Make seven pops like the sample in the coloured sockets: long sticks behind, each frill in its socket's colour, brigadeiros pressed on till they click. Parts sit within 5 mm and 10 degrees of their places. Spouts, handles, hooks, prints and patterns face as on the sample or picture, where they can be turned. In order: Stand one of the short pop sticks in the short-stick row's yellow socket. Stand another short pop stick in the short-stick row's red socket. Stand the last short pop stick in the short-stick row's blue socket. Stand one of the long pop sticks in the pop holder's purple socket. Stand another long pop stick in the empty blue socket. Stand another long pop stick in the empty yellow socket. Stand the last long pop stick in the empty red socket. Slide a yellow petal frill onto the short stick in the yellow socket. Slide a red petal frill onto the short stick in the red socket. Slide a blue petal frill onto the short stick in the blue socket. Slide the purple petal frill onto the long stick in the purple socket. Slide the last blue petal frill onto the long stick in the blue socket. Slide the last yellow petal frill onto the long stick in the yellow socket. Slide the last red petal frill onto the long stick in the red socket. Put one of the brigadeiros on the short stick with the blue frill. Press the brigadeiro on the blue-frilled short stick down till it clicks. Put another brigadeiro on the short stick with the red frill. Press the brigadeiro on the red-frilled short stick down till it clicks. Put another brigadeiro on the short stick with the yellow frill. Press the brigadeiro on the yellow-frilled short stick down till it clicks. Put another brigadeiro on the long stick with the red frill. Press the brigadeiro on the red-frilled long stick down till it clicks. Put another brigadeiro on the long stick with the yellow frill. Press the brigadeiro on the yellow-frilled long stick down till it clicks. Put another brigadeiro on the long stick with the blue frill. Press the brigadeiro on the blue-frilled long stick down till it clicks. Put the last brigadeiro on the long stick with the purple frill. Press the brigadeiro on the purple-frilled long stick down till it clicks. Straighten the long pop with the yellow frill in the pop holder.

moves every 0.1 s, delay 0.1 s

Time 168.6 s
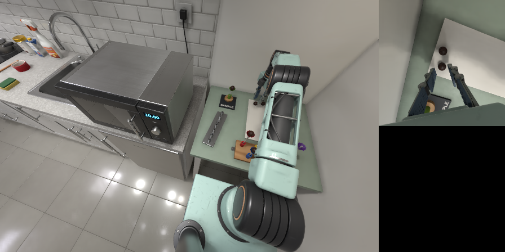C558 R610664408507600501529499404038e567568332

hold
R501504500
R502509500
R502513500
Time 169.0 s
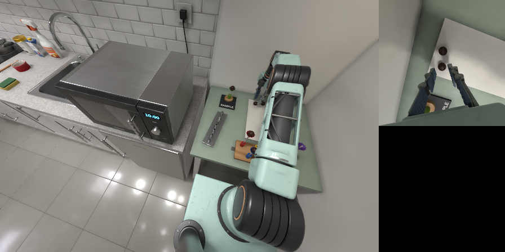C558 R611665408507600502529500404038e567569332

R501516500501500499500
R500515500
R500510500
R500505500
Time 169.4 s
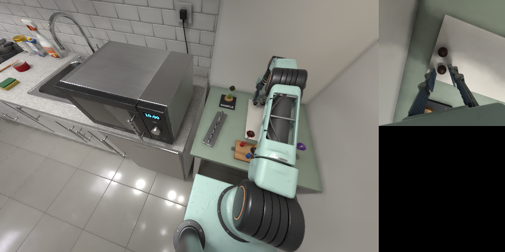C558 R611671408508600503529500404038e567571333

R500504500
hold
hold
R500500500500500500487
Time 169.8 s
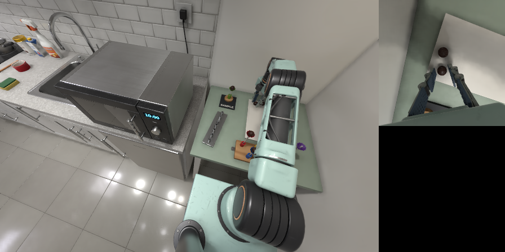C558 R611672408508600503529500404038e567572333

hold
hold
hold
R500499500
